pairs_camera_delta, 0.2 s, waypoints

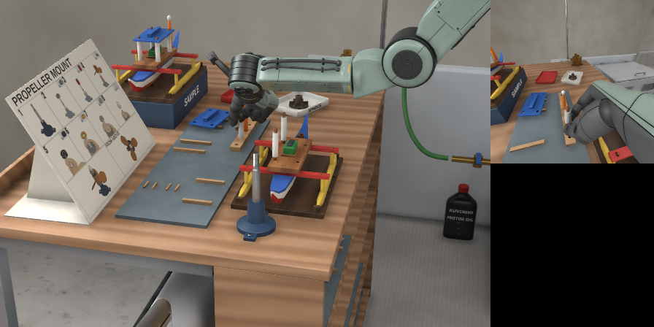R -16 -107 1918, -40 58 71, 70 -31 65, 0, tips 20 43 148, 22 69 150, 8 54 76, -14 51 68. Base. Camera 804, -1 -91 -42

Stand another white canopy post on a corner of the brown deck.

position x=+4 y=-35 z=-23 rotation rx=+0.0 ry=-0.2 rz=-0.1 thumb thumb_x=+1 thumb_y=+13 thumb_z=-4 index index_x=+2 index_y=-11 index_z=-4 middle middle_x=+0 middle_y=-1 middle_z=+1 ring ring_x=+0 ring_y=-1 ring_z=+1 | base forward=+0 left=+0 turn_left=+0.0
